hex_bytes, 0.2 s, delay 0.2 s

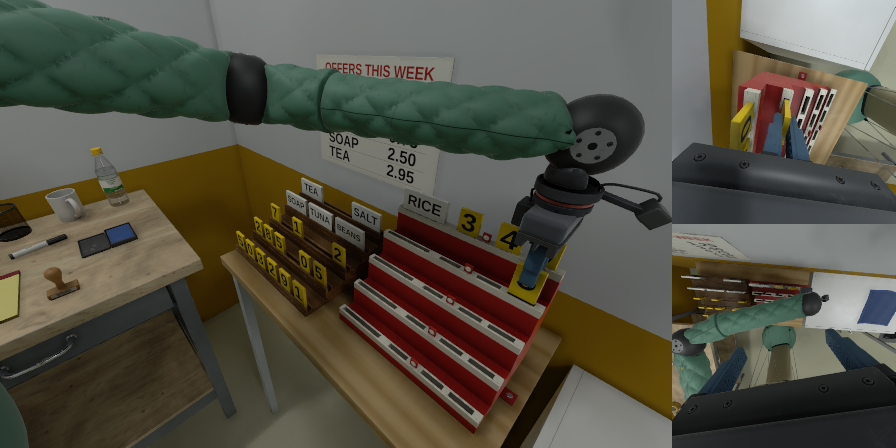R 211 -203 403, 0 100 0, 86 0 -51, 110. L 284 311 342, 0 100 0, -75 0 -66, 7. Camera 474, -1 53 85, 100 3 0

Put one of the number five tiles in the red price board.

800800800800800800000803800854800800800FFD
